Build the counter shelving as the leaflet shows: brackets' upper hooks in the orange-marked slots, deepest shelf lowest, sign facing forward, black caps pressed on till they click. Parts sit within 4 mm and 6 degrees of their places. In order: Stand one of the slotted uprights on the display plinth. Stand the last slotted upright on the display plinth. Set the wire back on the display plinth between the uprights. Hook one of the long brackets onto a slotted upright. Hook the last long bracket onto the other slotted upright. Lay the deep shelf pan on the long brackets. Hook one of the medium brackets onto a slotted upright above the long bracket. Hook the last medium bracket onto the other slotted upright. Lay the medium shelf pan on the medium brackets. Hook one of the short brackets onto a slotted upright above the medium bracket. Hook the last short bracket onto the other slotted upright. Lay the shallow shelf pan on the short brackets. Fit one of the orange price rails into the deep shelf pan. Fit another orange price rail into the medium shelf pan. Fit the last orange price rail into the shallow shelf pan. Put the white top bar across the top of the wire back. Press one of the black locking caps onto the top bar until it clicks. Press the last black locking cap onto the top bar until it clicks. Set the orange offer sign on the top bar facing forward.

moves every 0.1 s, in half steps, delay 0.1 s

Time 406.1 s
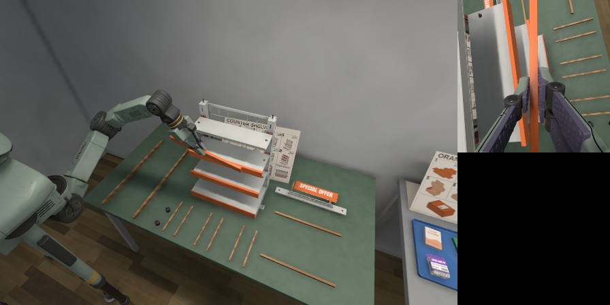C545 R474661422547588490448517416010e371654449

R579466537473480515500
R571470543476482512500
R552480544485488508500
R532492542495494503500
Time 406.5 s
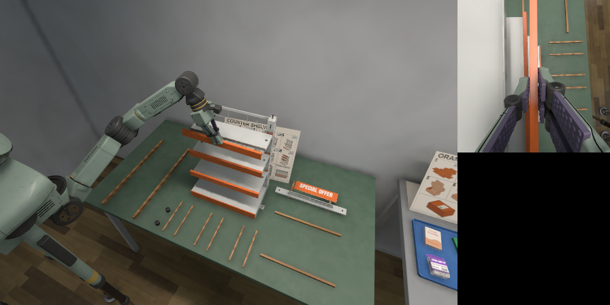C545 R488655429538590478457496410010e390650434

R516498533
R505500520
hold
hold
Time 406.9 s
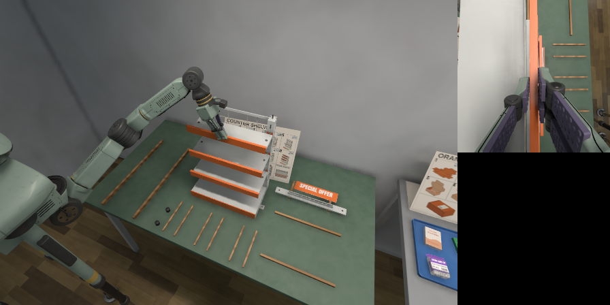C545 R490654433539590479458497409010e392649432

R499500504
R499500510501498498500
R499500518
R501500517
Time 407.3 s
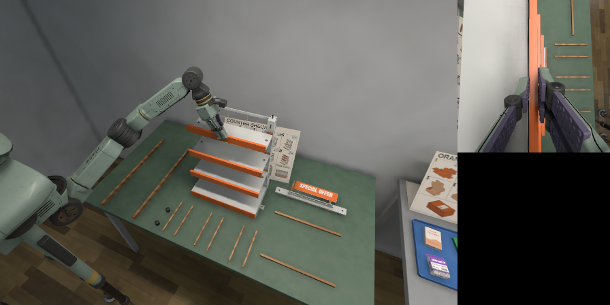C545 R490654435540589479459497409010e392649432

R503502513499500498500
R502506507
R503508505499500496500
R506508502499500496500
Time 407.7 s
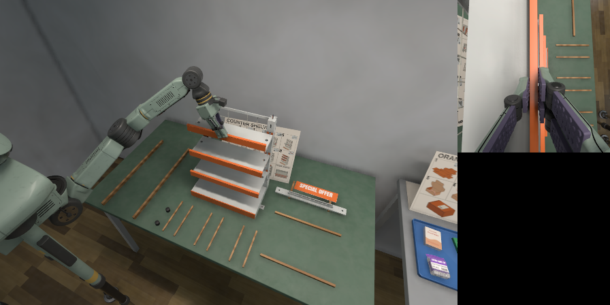C545 R491655437541588478458497409010e391650433

R511506499
R509504496
R504506499502500501500
R500510500501500502500
